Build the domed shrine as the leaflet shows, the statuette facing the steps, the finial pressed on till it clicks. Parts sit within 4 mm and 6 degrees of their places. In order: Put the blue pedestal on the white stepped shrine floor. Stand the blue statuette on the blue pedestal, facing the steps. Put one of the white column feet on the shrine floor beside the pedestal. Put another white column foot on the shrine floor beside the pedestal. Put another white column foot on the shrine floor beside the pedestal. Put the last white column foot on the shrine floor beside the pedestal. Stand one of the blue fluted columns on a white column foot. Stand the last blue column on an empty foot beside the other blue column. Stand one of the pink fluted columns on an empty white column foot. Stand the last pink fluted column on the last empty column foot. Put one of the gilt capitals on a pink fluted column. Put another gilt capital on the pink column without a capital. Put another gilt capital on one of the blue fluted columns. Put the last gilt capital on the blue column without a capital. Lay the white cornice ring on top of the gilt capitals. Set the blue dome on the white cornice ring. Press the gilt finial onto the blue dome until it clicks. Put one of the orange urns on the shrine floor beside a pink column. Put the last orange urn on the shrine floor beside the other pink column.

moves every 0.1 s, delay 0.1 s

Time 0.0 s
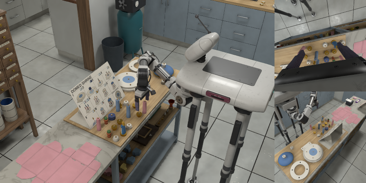C538 R509813614500600499448499414110e519782700

hold
R500498500
R500491500e500491500
R500483500e500482500
R500476500e500477500
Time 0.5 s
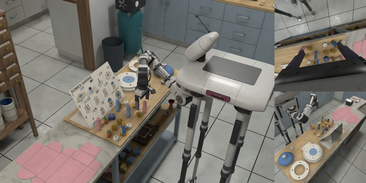C538 R509810614500600499448499414110e519780700

R500474500e500477499
R500475500e500477499
R500477500e500477500
R500478500e500477500
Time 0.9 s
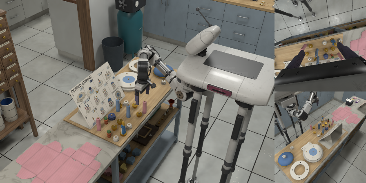C538 R509799614500600499448499414110e519771700

R500479500e500478500
R500483500e500480501
R500490500e500487501
hold
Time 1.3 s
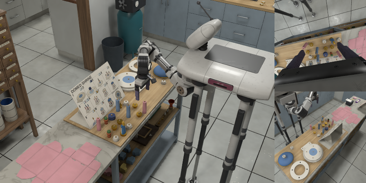C538 R509791614500600499448499414110e519761700

hold
hold
hold
R496494502500499500500
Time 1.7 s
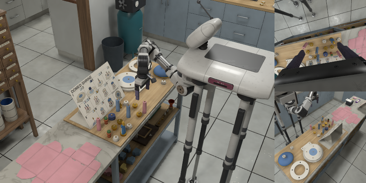C538 R509791614500600499448499414110e519760700

R490493506500497500460
R478511513500494500460
R466533520500491500460e504519516
R459545524500489500500e507521519
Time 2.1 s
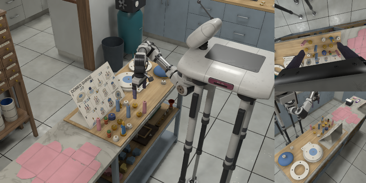C538 R502794618500600499454499411110e518763701

R459547524500488500500e510514517
R460548523500488501472e507518514
R459548524500488501500e502526512
R459548524500488501500
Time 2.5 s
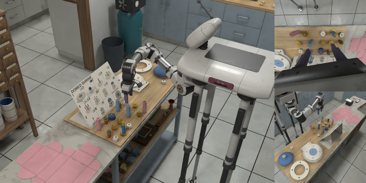C538 R485814628501600500470500405070e521771709

R459548524500489501500
R459548523500489501500
R460547522500488501500
R463545521500489501500
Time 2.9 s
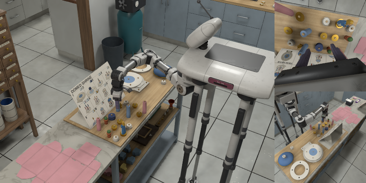C538 R468834638501600500486500401068e520784711

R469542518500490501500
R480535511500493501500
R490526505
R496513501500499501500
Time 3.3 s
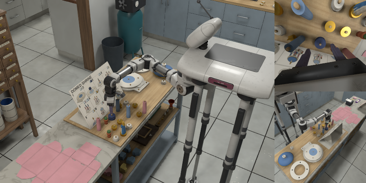C538 R457851644501600500498500400068e518794711

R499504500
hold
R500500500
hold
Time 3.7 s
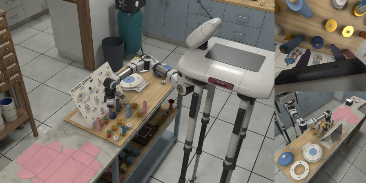C538 R456853644500600500499500400068e518796711

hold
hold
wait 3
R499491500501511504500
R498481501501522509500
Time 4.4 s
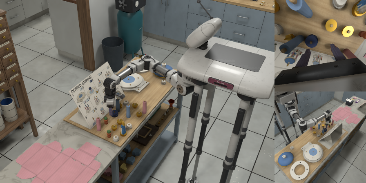C538 R456853644500600500499500400068e518796711

R498476502502527511500
R499479503503527510500
R501488505504526510500
R503498507505525509500
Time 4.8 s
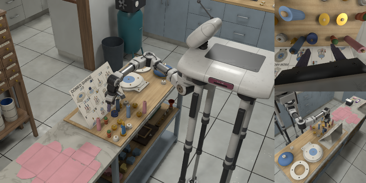C538 R456845645487599505464500407068e520789713

R505508508506526508500e499497499
R505516508507527508500e494502495
R505520508508527508500
R506520509508527507500
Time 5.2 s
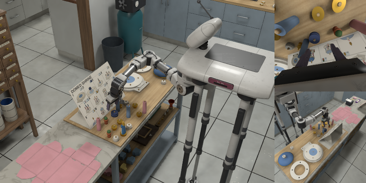C538 R457847648479596520432500427068e520787712

R506520509509527506500
R506521508509527505500e483498483
R505523506509523504500e482494480
R503525504507518503500e484500482
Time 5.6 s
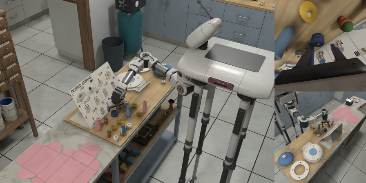C538 R460856652482590540409500459068e514788706

R502525502504510501500e489510489
R501521501501504500460
R500512500500501500460
R500504500500500500460
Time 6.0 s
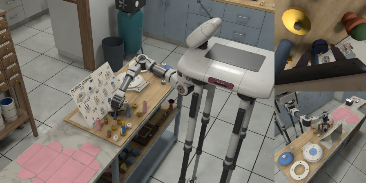C538 R461866653488587549403500475068e510790701

hold
hold
R500500500500500500460
R500500500500500500490
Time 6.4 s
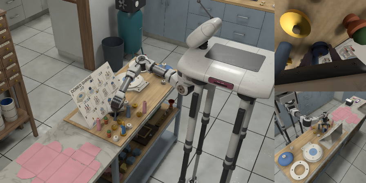C538 R461867653488586549403500475051e509791701

R500500500500500500490
R500500500500500500490
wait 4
R500482500
R500462500e505464499
R500447500e508453498
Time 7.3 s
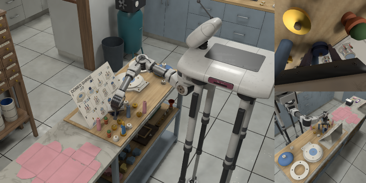C538 R461862653488587549403500475051e510789701

R501443501
R502447509
R504455520
R508466535
